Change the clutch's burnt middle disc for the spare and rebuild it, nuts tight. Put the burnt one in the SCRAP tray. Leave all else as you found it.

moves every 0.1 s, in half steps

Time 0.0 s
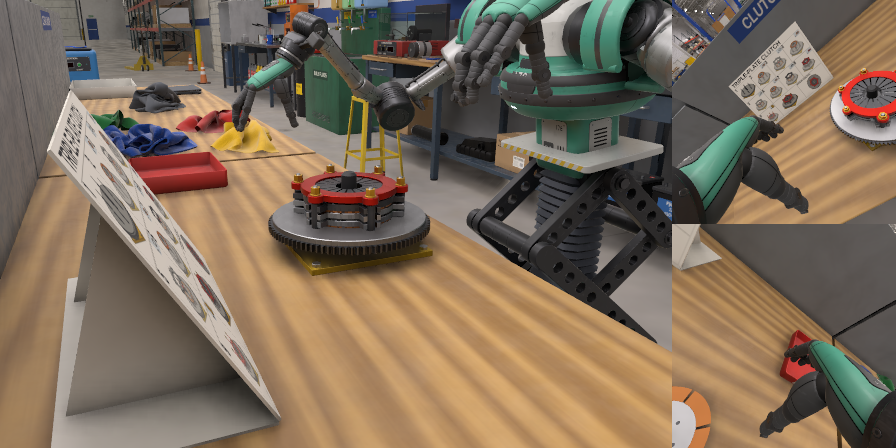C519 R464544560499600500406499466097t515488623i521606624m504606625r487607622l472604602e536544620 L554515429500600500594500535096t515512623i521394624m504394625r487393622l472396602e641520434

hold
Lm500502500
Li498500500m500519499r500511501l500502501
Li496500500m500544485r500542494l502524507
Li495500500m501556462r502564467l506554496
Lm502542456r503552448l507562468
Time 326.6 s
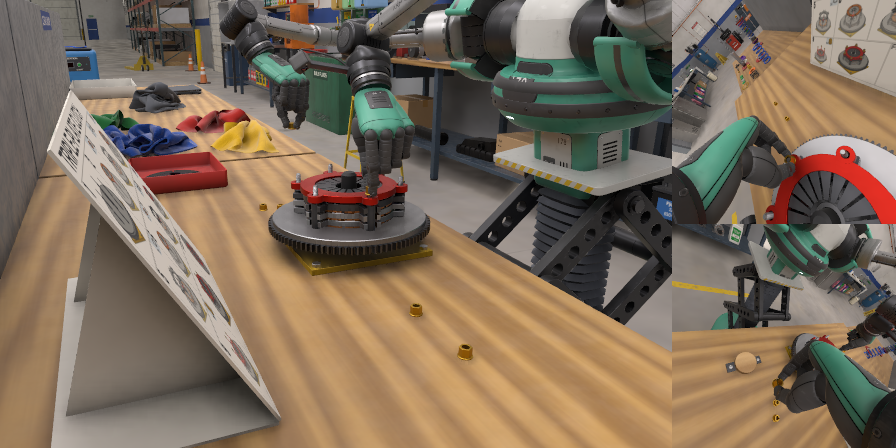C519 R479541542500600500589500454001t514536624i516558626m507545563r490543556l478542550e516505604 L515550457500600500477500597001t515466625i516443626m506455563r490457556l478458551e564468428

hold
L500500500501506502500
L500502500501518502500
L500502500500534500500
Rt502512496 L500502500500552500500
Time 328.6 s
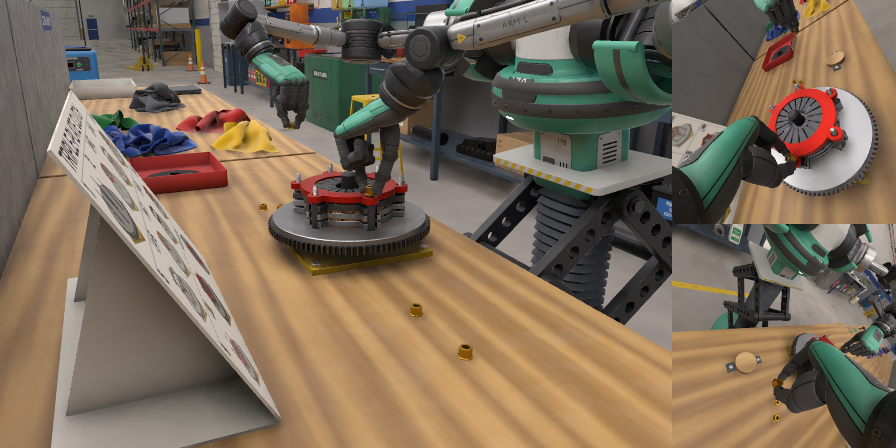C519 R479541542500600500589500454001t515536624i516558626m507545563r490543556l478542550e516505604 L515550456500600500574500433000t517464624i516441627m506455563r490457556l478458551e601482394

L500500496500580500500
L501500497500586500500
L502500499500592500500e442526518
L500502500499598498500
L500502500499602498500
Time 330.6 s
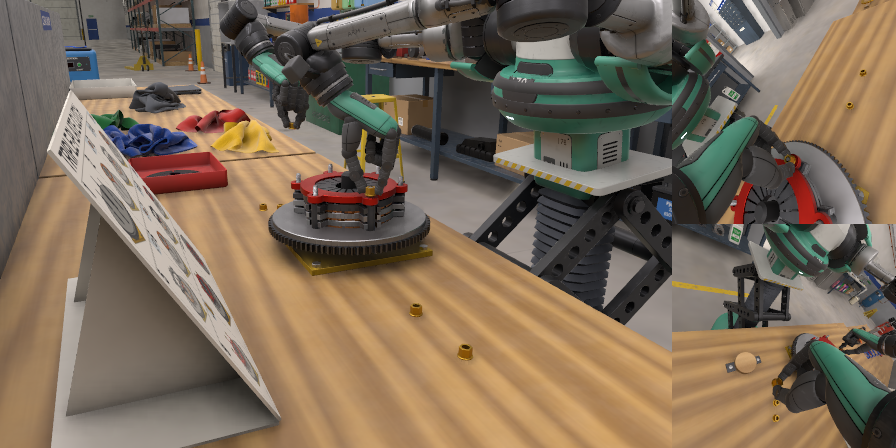C519 R479541542500600500589500454002t516535624i516558626m507545563r490543556l478542550e516505604 L515550458500600499402500520002t515466624i516442627m506455563r490457556l478458551e560487424

L500500500500472500500t500502500
L499502498500440500500t500502500i500499500e511504483
L499500498500410500500t500502500i500498500
L499498498500394500500t500505500i499494499m500500502r500501501l500501501e536504453
Rt500512496 L501500497502392499500t500503500i499495498m500502504r500501502
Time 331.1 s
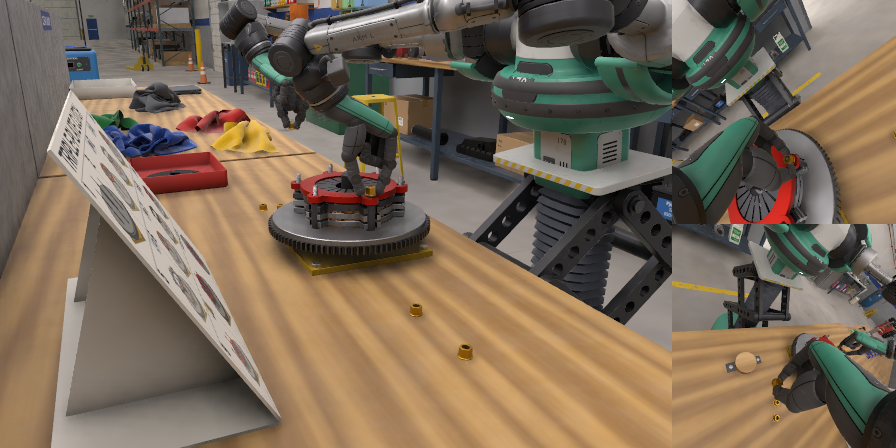C519 R479541542500600500589500454002t516535624i516558626m507545563r490543556l478542550e516505604 L515551457500600499412500452009t515470624i516437626m506455564r490457556l478459551e564489417

L501498497503392501500t500501500m500501507r500502506l501502505e558500436
L501500497503392501500i499499500m500500504r500501504l501501503
L500498496501392502500i500501500m500500503r500503504l501501506e575492438
L502496495501392502500m500500502r500501505
L503496496503394501500i500502500l500501504e583482452
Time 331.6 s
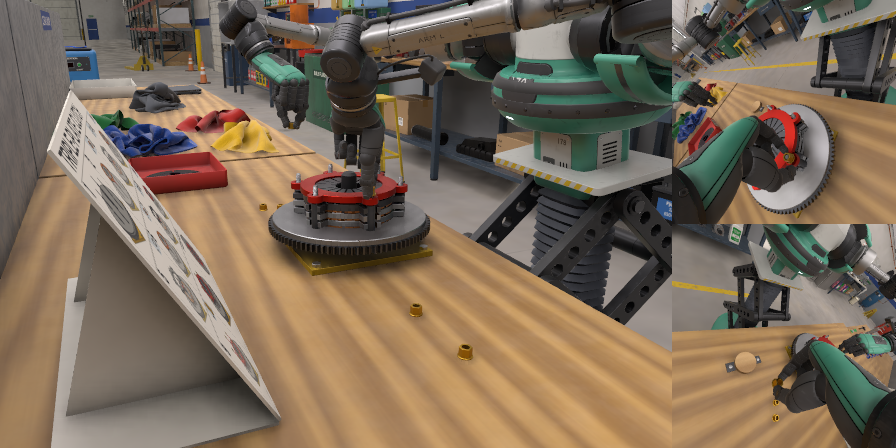C519 R479541542500600500589500454002t516536624i516558626m507545563r490543556l478542550e516505604 L515551456500600499492499400009t515470624i515435625m506457570r490460564l479460558e582488402

L504498498503396501500m500500502r500499503l500500502
L501498497501398502500m500500502e573466476
L502498499501404502500m500500502r500500501
L503496501503416501500m500500502e542442502
L503498501503428501500m500500502e522426520
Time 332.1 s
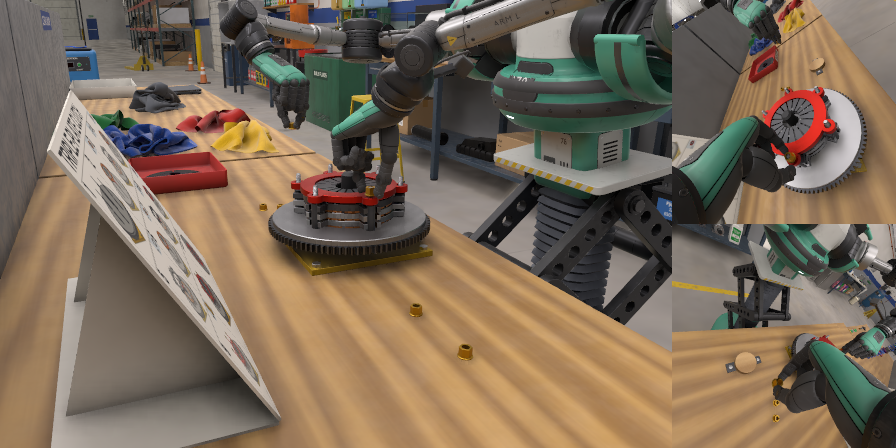C519 R479541542500600500589500454002t516536624i516558626m507545563r490543556l478542550e516505604 L515551456501600500571500429009t515470624i515436626m507457573r490460566l478461559e598478396

L500498500500434500500m500499502
L503498501500438500500e502430533
L504498503499442498500e498460522
L504502503501442497500e493496504
L501502502499430498500e485528490
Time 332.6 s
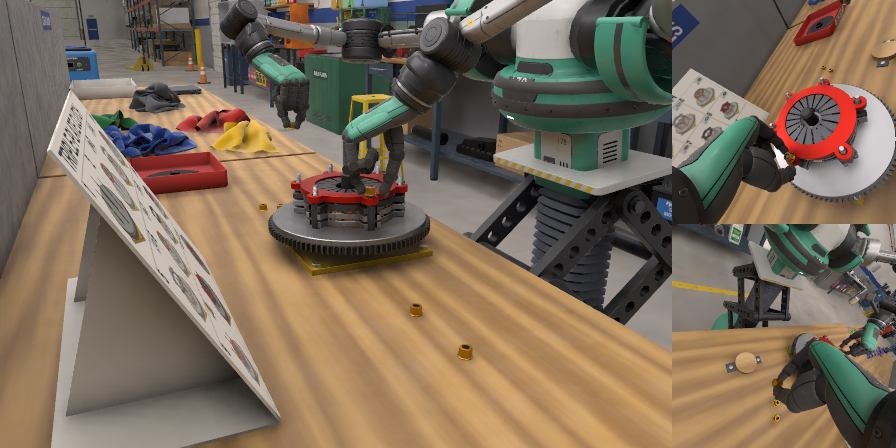C519 R479541542500600500589500454002t516536624i516558626m507545563r490543556l478542550e516505604 L515551456501600500598499478009t515470624i515436626m507456574r490460566l478461559e599464402

L498500501499416498500e472546486
L497500499497406499500e449536503
L498500501497400499500
L498500505497398499500e415486554
L498500505497396499500
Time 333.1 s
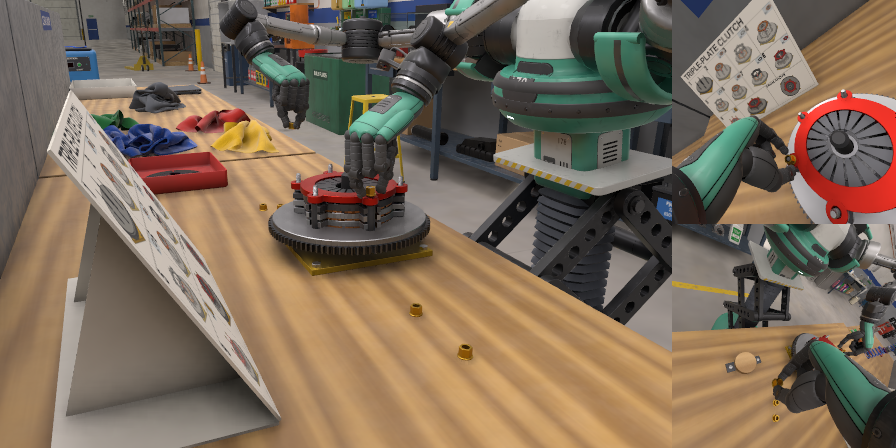C519 R479541542500600500589500455002t516536624i516558626m507545563r490543556l478542550e516505604 L515550456499600501579500561009t515470624i515436626m507456574r490460566l478461559e585470406

L499498503497394499500e416492571
L502500504499392498500
L500500504498390496500e431506570
L500500504500390496500e443506566
L502500504501392497500
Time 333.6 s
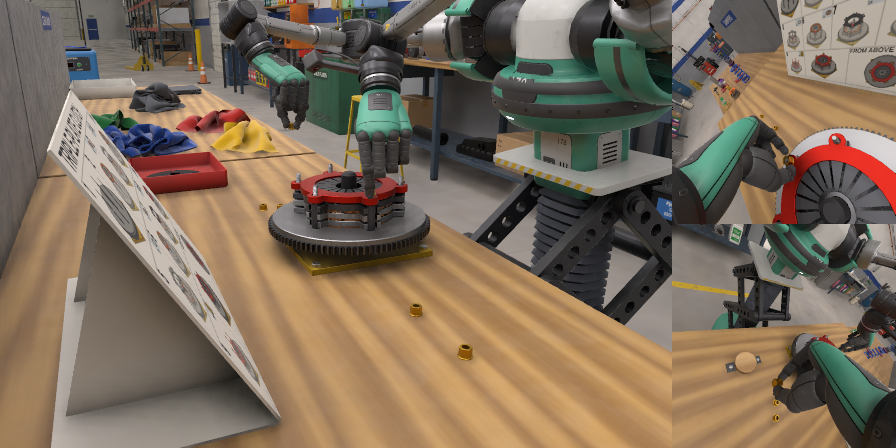C519 R479541542500600500589500455002t516536624i516558626m507545563r490543556l478542550e516505604 L515550457499600500492500600009t515470624i515436626m507456574r490460566l478461559e567470423

L505500504499396498500
L504500503499432498500
L503500501501474497500
hold
L503500501500500500500
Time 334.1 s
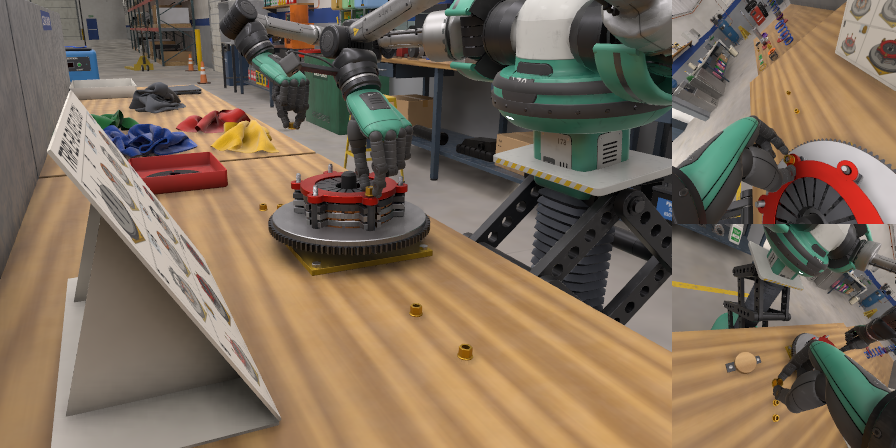C519 R479541542500600500589500455002t516536624i516558626m507545563r490543556l478542550e516505604 L515551458500600500454500589009t515470624i515436626m507456574r490460566l478461559e562474427

hold
hold
Lt500498500i500503500
L500498500500502500500t501495500i501506500
L500498500500504500500
L500498500500506500500t500495500i501506500
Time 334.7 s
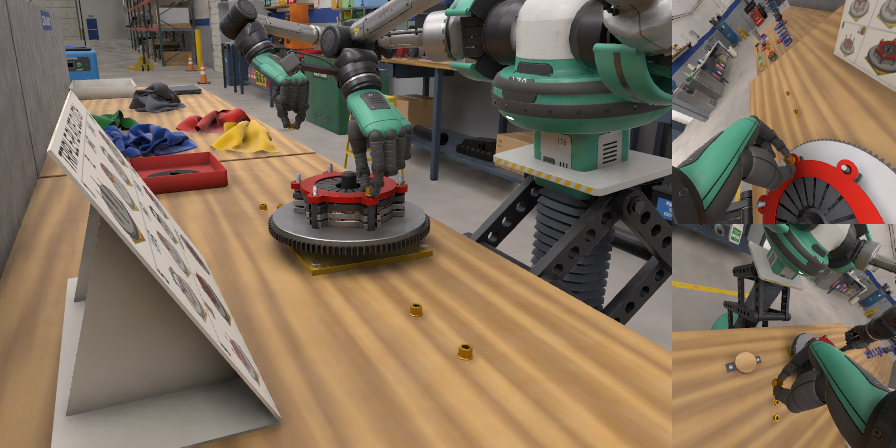C519 R479541542500600500589500454002t516536624i516558626m507545563r490543556l478542550e516505604 L515550458500600500455500589004t515466624i516440626m507456574r490460566l478461559e562474427

L500500500500514500500t500496500i500501500e504490500
L500500500500528500500t500496499i501506498m500500499
L500500500500560500500t501491497i502512496m500500497r500500497l501500498
L502500499502592499500t501487495i502516494e534476467
L503500496503606501500m500500497r500500497l501500497
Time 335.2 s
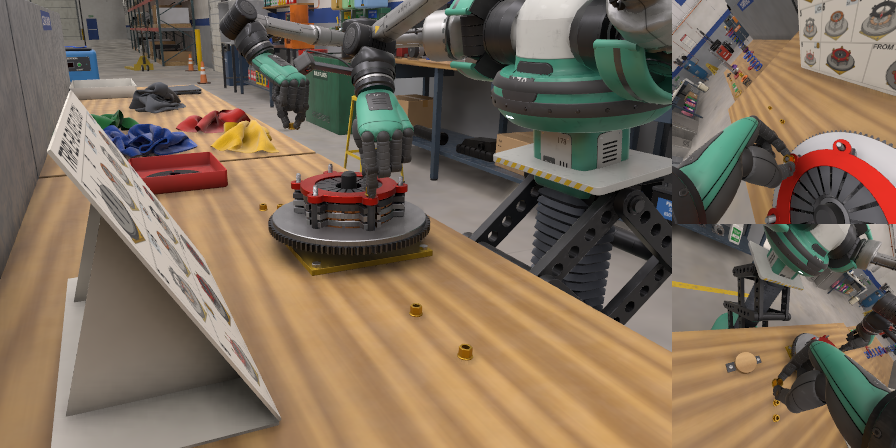C519 R479541542500600500589500455002t516536624i516558626m507545563r490543556l478542550e516505604 L515551457500600500496500600001t516465624i516442626m507456572r490460564l479460558e566470424

L502500495501608502500t501486495i503516494m500500497r500500497e556478448
L502498495501606502500m500500497r500500497l500500498
L502498495500604500500t500485495i502514495m500500497r500500497l500500498
L502500495501602502500e578508434
L502500495501598502500m500500497r500499497l500499498
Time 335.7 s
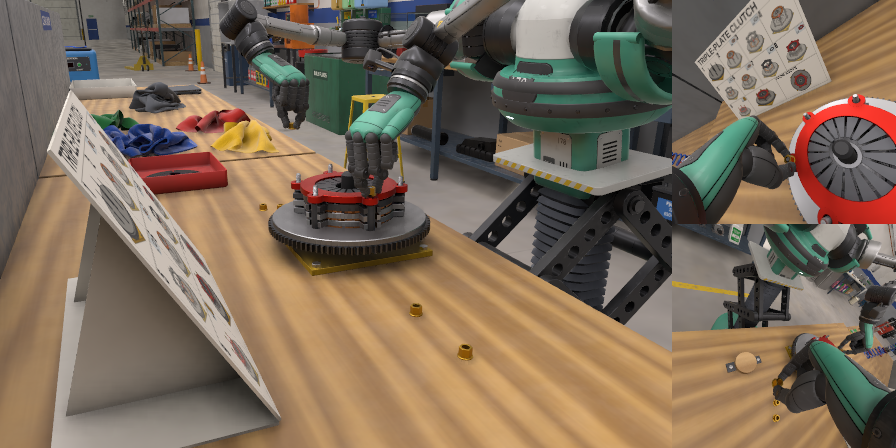C519 R479541542500600500589500454002t516536624i516558626m507545563r490543556l478542550e516505604 L515551457500600500581500559001t517466624i516443625m507456568r490460560l479460555e583468408

L503498496501592502500
L502498495503586501500m500500497r500499498l500499498e572546444
L502498495504580503500
L502498495502574504500t498486495i503516494m500500497r499499498l500499498e548546467
L500498496501570502500
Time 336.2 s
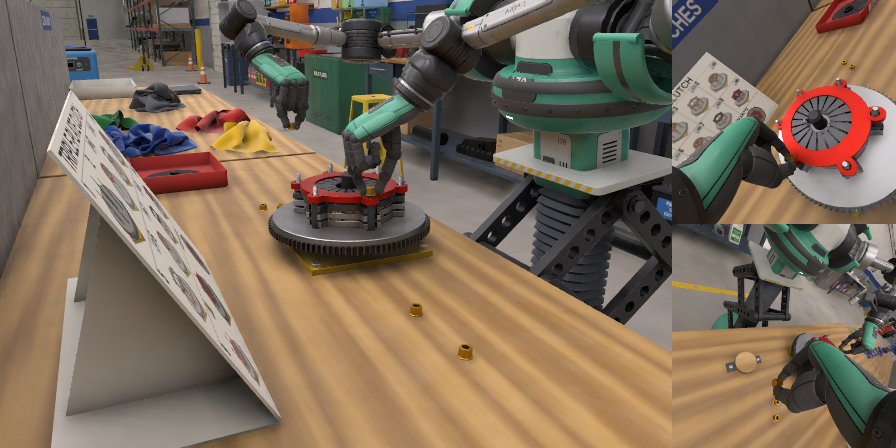C519 R479541542500600500589500454002t516536624i516558626m507545563r490543556l478542550e516505604 L515551456500600499599500485000t517464624i516441626m507456564r490459557l478459552e599477396

L499498494503570501500
L499498494503570501500t497487496m500499499r500498499
L499498494501570502500
L499498494500574500500
L497498495500578500500
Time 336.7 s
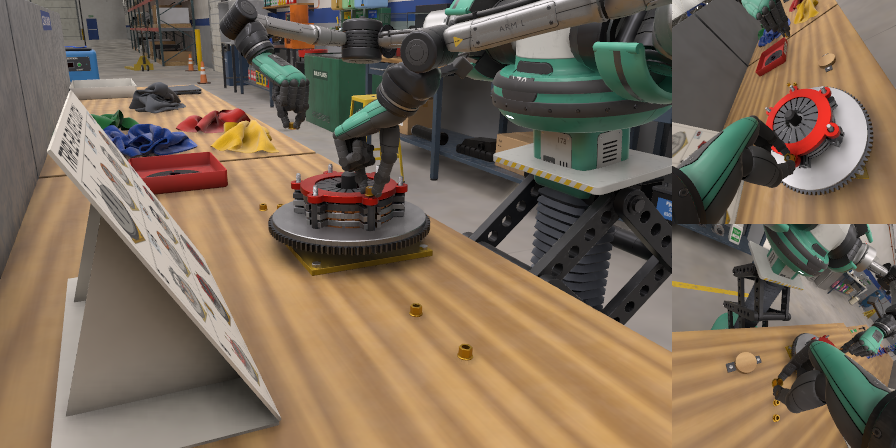C519 R479541542500600500589500454002t516536624i516558626m507545563r490543556l478542550e516505604 L515551456500600499568499427000t517463624i516440626m507455562r490457556l478458551e600485394

L498498496502584499500
L499500498502592499500e442526518
L497500499501598497500
L498498501499602498500
L499500503501604497500e413516550
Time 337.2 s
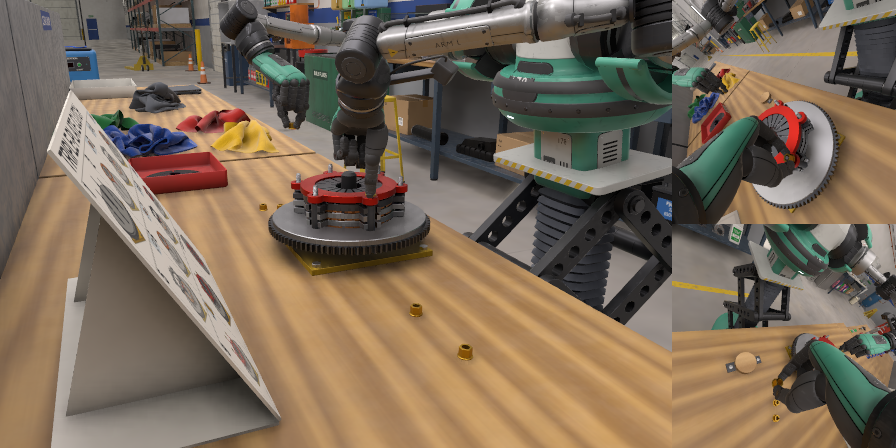C519 R479541542500600500589500455002t516536624i516558626m507545563r490543556l478542550e516505604 L515551457499600499489499401000t515463624i516440626m507455562r490457556l478458551e584492400

L499500503501606497500
L499500503499608498500e419502565
L500498504499608498500e429488569
L500498504499610498500
L502500504497610499500e448488563
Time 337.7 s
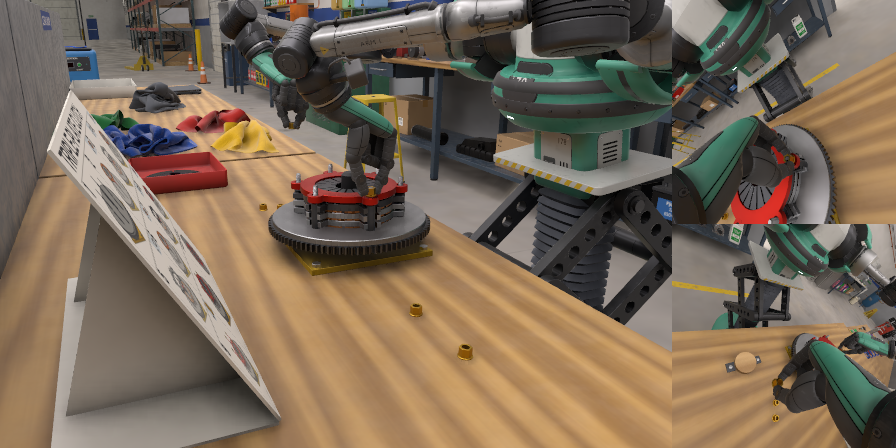C519 R479541542500600500589500455002t516536624i516558626m507545563r490543556l478542550e516505604 L515551457499600500411500455001t515464624i516441626m507455562r490457556l478458551e565492415

L502500504497610499500
L501498502497602499500e474470544
L503498501499564498500
L503498501499524498500
hold
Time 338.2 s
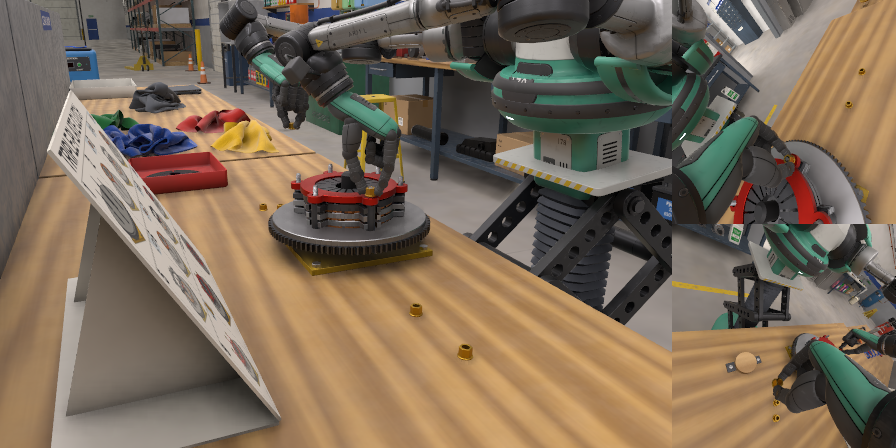C519 R479541542500600500589500455002t516536624i516558626m507545563r490543556l478542550e516505604 L515551458500600500402499522001t514464624i516442626m507455562r490457556l478458551e560488423

Lt501487495
hold
hold
Rt500512496i503485495
L501498502
hold
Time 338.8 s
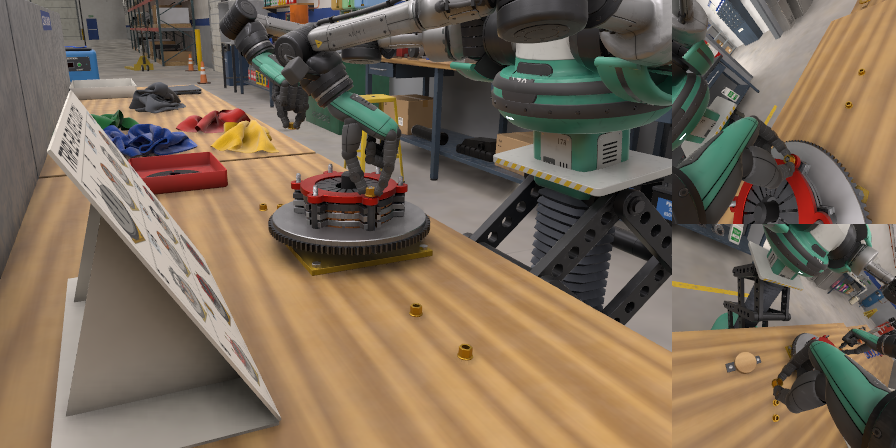C519 R479541542500600500589500454002t515535624i517558626m507545563r490543556l478542550e516505604 L515551458500600500402500521002t515465624i516442626m507455562r490457556l478458551e560488424

hold
Lt501493498i501508498
L501498502500496500500t499500500i499500500e499494503
L501498502500486500500t500501500i500499500e502496499
L501498502500472500500t500502500i500499500
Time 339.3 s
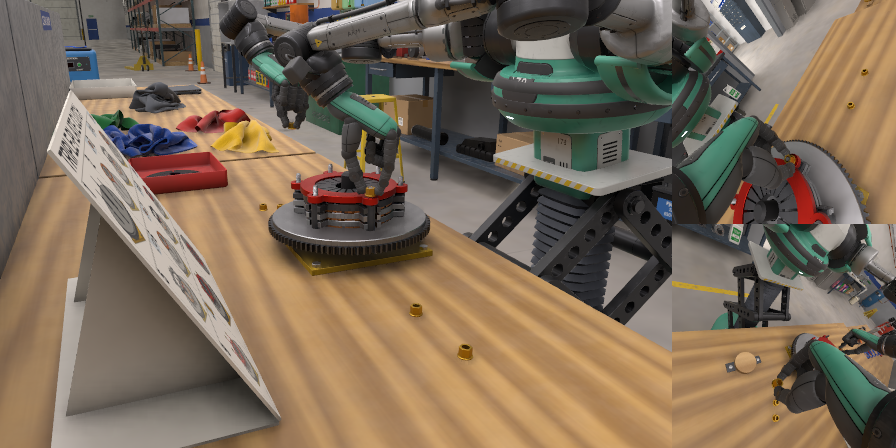C519 R479541542500600500589500454001t514535624i517558626m507545563r490543556l478542550e516505604 L515551458500600500401500517004t515466624i516441626m507455562r490457556l478458551e560487424

L500500500500440500500t500502500i500498500
L499500498500410500500t500502500i500497500e523506467
Rt503512496 L500500496500396500500t500503500i500496499
L501498497502392499500t500502500e548504442
L503500496502390499500i499498500m500500502r500501502l500500502
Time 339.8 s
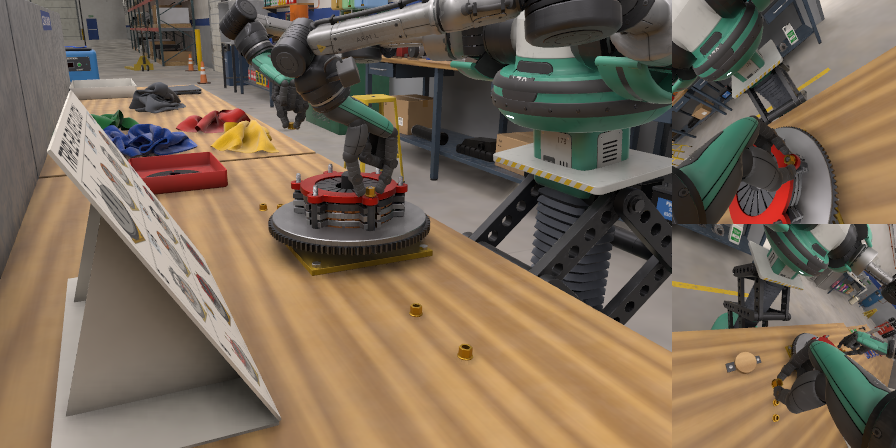C519 R479541542500600500589500454002t515535624i517558626m507545563r490543556l478542550e516505604 L515551458500600499417500444009t515470624i516437625m507455562r490457556l478458551e567489414

L500498496502392499500m500502507r500502506l500501503e570492436
L500498496501392502500i499500500m499501508r500502504
L503498496501392502500m499501504r500503504l501502505e584486442
L505500497503394501500m500500502r500501505l501501503
L503498496503396501500m500500502l500500503e581476460
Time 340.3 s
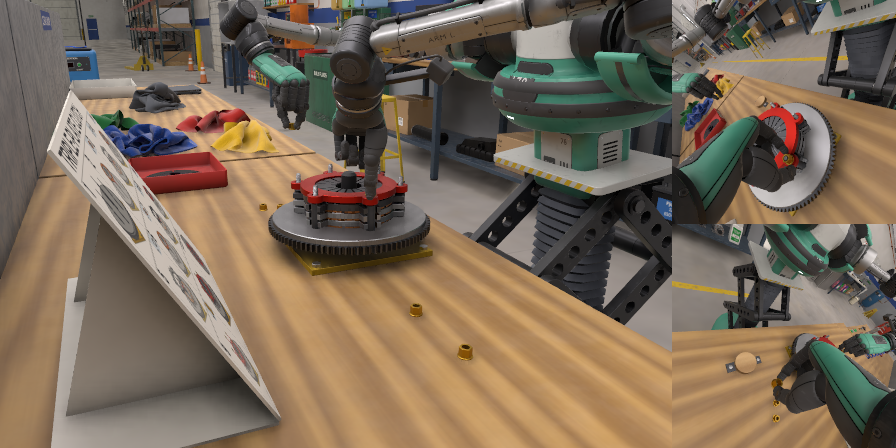C519 R479541542500600500589500454002t515535624i517557626m507545563r490543556l478542550e516505604 L515551457501600499501499400009t515470624i515436625m506456569r490460562l479460557e586486399

L501496497501398502500l500500502
L501496497501402502500m500500502r500500502
Rt503513496i501487495 L500496500501414502500i500501500m500500502r500500501e544442501
L501498502501428502500m500500502l501500501e521422521
L501498502501436502500m500500502
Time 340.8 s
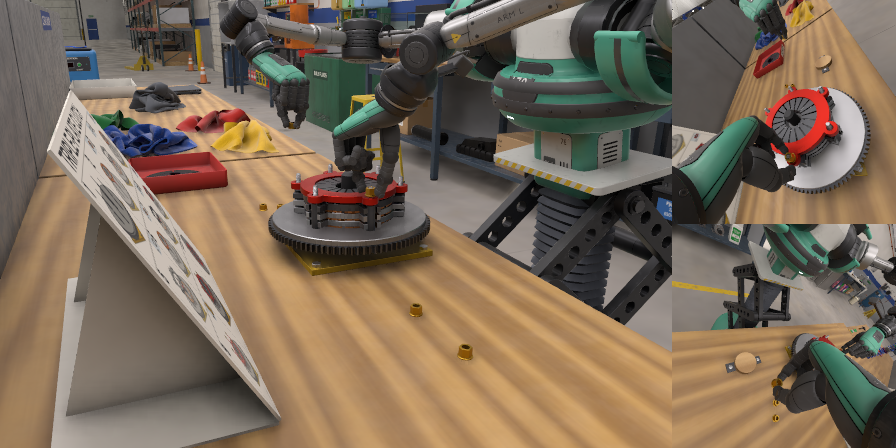C519 R479541542500600500589500454002t516535624i516557626m507545563r490543556l478542550e516505604 L515551456501600500575500434009t515470624i515436626m506457572r490460566l478460559e599473398

L503498501502440499500m500500502l500501501e500426537
L503500501501444497500e499456523
L503502501499444498500e495492507
L503502501499432498500e488526491
L500500500499418498500e473548485
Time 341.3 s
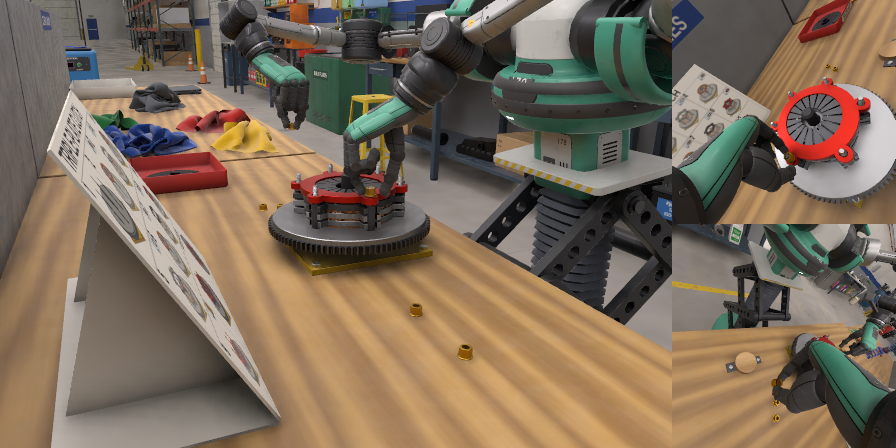C519 R479541542500600500589500455002t517535624i516557626m507545563r490543556l478542550e516505604 L516551456501600500599499484009t515470624i515436626m507457574r490460566l478461560e598465402

L498498501497406499500e450540500
L498500501497400499500
L497500504497398499500e417486553
L497500504499396498500
L500500504499394498500e417492569
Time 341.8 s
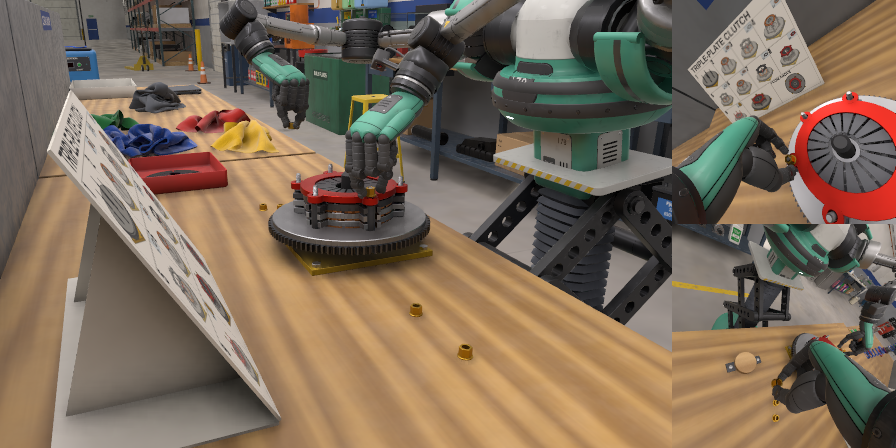C519 R479541542500600500589500455002t517535624i516557626m507545563r490543556l478542550e516505604 L515551456499600501574500567009t515470624i515436626m507457574r490460566l478461560e581468409

L500500504499392498500
L500500504498392496500e430508568
L500502504498390496500e441506567
L502500504499390498500
L505498504499394498500
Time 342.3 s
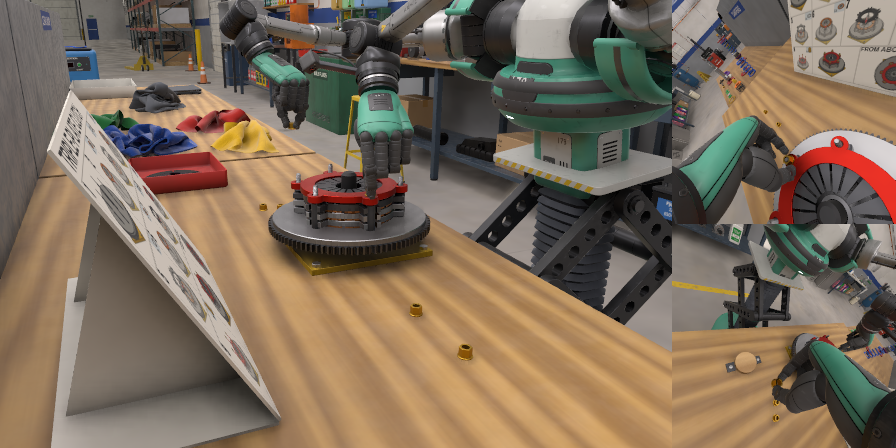C519 R479541542500600500589500455002t517535624i516557626m507545563r490543556l478542550e516505604 L515551457499600500484500599009t515470624i515436626m507457574r490460566l478461560e565470425

L504500503501428497500e478518522
L501500502501470497500
Rt500513495
hold
Lt500498500i500502500
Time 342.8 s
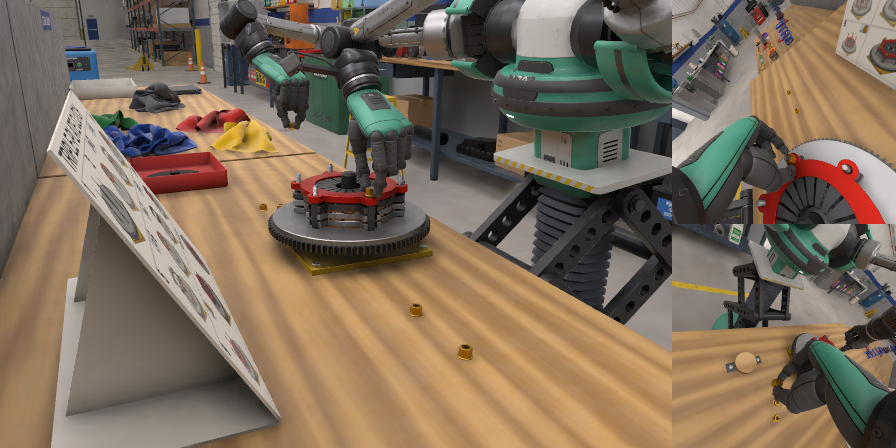C519 R479541542500600500589500454002t516535624i516557626m507545563r490543556l478542550e516505604 L515551458500600500454500589009t515470624i515436626m507457574r490460566l478461560e561473428

Lt500495500i500506500
L500500500500502500500
L502500499500504500500t500495500i501506500
L502498499500506500500t500495500i500501499
L500498500500512500500t501498499i501505499
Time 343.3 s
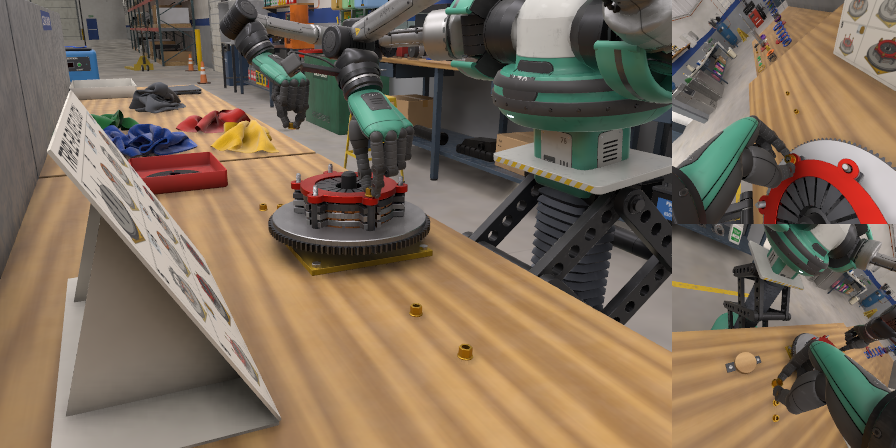C519 R479541542500600500589500455002t515535624i516557626m507545563r490543556l478542550e516505604 L515551458500600500456500590003t515466625i516440626m506457574r490460566l478461560e562472428

L501500502500524500500t501492497i502509497m500500498r500500499l501499499
L502500499500554500500t501488495i502515495m500500497r500500497l501499497
L501500497501586502500t501486495i503516494m500500497
L501500497501602502500m500500497r500500497l501500497e544472460
L501498497500608500500m500500497r500500497l501500498
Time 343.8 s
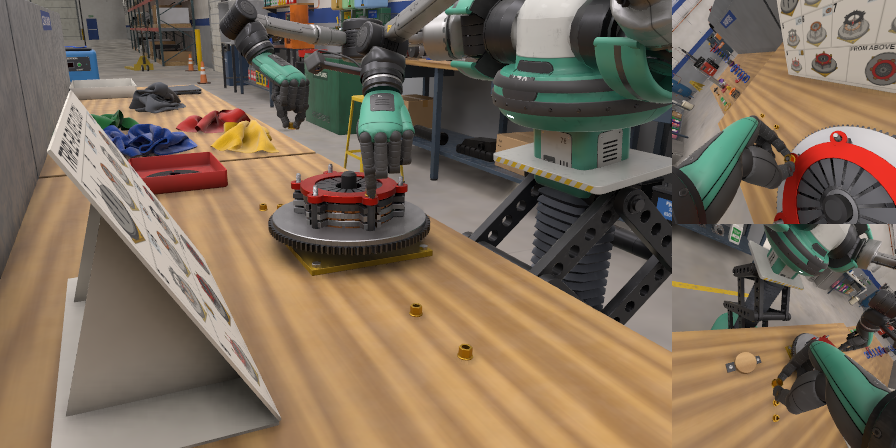C519 R479541542500600500589500454002t515535624i516557626m507545563r490543556l478542550e516505604 L515551457499600500512500599000t515465624i517442626m507456571r490460563l479460557e568468422

L500498496500608500500m500500497l500500498e564484442
L500500496503604501500m500500497r500500497l500500498
L501498497503602501500e578504434
L503498496501598502500i501514495m500500497r500499497l500499498
L501498497501592502500
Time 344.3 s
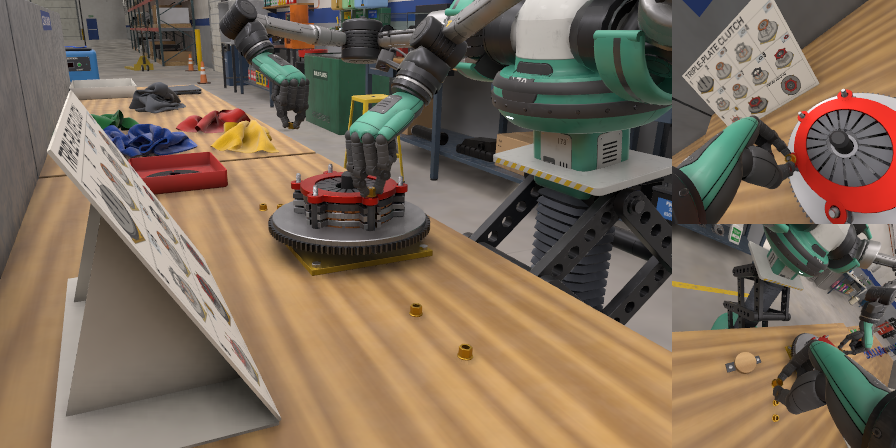C519 R479541542500600500589500454002t515535624i516557626m507545563r490543556l478542550e516505604 L515551456500600500588500547001t516465624i517442626m507456567r490460559l479460554e586468406

L501498497501588502500m500500497r500499498l500499498e571548442
L501498497501582502500e562556450
L503498496503576501500m500499498r500499499l500499498
L501498497503572501500
L501498497503568501500
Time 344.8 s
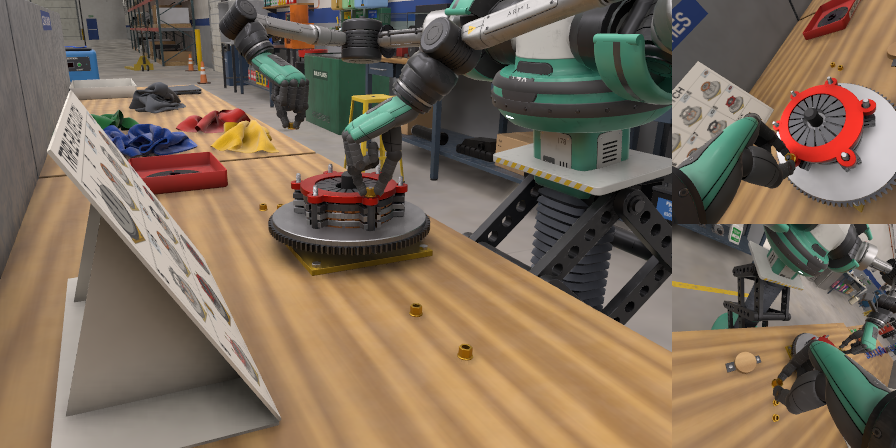C519 R479541542500600500589500454002t515535624i516557626m507545563r490543556l478542550e516505604 L515551456500600499597500474000t517463624i516441626m507455564r490459557l478458551e600478396

L501498497503568501500t499489496i503516494r499499499
L499498498503570501500
L499498498500574500500
L501498497500578500500
L502498499502584499500
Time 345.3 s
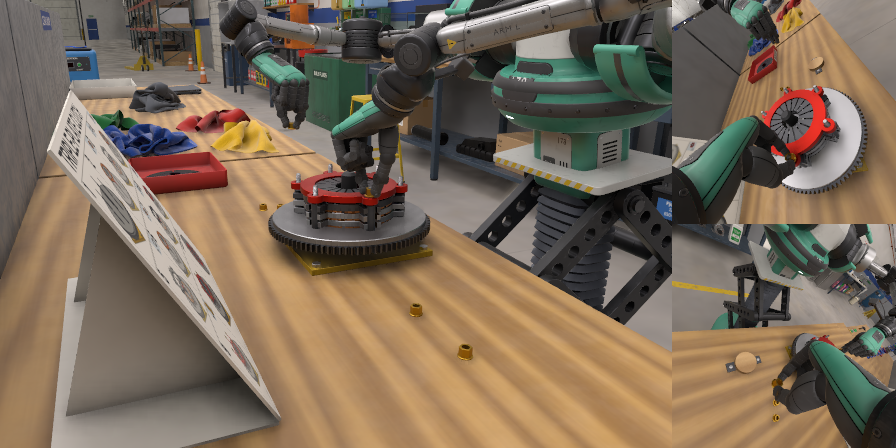C519 R479541542500600500589500454002t515535624i516557626m507545563r490543556l478542550e516505604 L515551456499600499559499419000t517463624i516440626m507455563r490458556l478458551e599486394

L501500502501590497500t498490497m500500499r500499500e442532516
L501500502501596497500
L502498504501602497500e420520537
L502498504501606497500
L503500505501608497500e416504558
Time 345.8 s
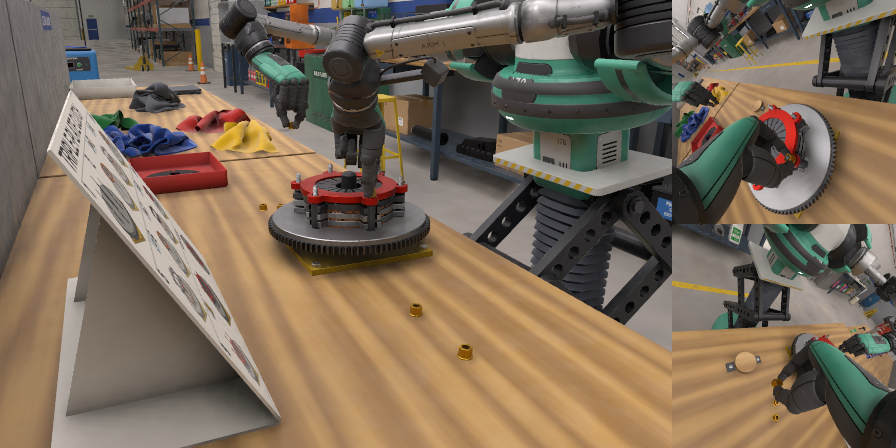C519 R479541542500600500589500455002t515535624i516557626m507545563r490543556l478542550e516505604 L515551457499600500474499403000t515463624i516440626m507455563r490457556l478458551e581492401

L503500505499608498500t500489496i503518494
L502498504497608499500e428492567
L504500503499608498500
L504500503499608498500t502486495i502515494e451490559
L503500501497610499500
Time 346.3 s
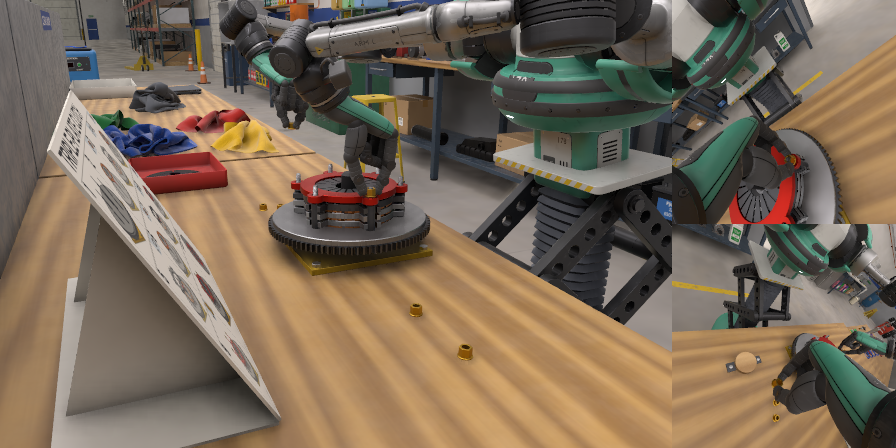C519 R479541542500600500589500455002t515535624i516557626m507545563r490543556l478542550e516505604 L515551458500600501405500469001t514465624i517443626m507455562r490457556l478458551e563492418

L503500501498606501500e472470545
L502498499500572500500e485464531
L502498499500530500500
hold
hold
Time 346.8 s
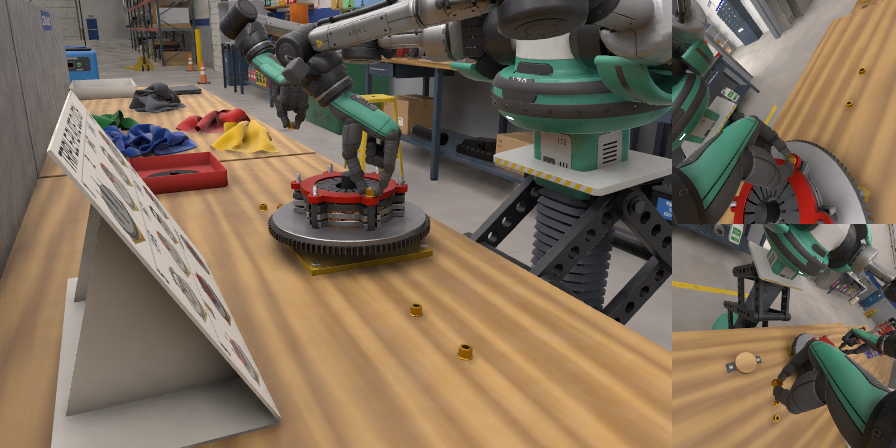C519 R479541542500600500589500454002t515535624i516557626m507545563r490543556l478542550e516505604 L515551458500600500402500522001t514465624i517442626m507455562r490457556l478458551e560487424

Lt503486496i501514495
Lt503488497i501512496
Lt501495499i500505499
L500500500500498500500t499500500i501500500
L500500500500488500500t500501500i501499500
L500500500500476500500t500502499i501499499
Rt502513496i502486495 L499500498500448500500t500502499i500498499
